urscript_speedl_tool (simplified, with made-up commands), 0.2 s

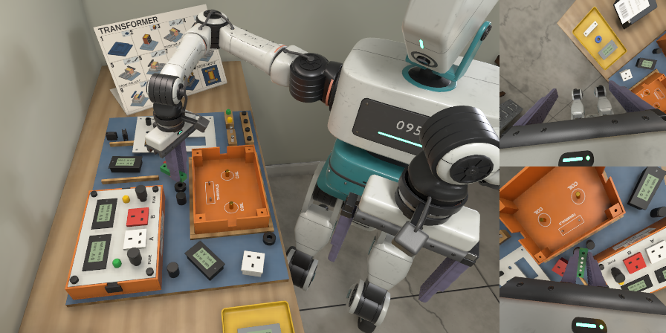R -164 667 617, 0 100 0, -52 0 -85, 19. L 214 477 248, 0 100 0, -89 0 45, 128. Base. Camera 771, 3 72 70, 100 -4 0

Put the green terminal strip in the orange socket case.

right: speedl(in_tool([0.059, -0.023, 0.005, 0.00, 0.01, 0.66]), a=5)
right: rq_move(239)
left: speedl(in_tool([0.000, 0.000, 0.000, 0.00, 0.00, 0.00]), a=5)
left: rq_move(0)
set_base([0.000, 0.000, 0.00])
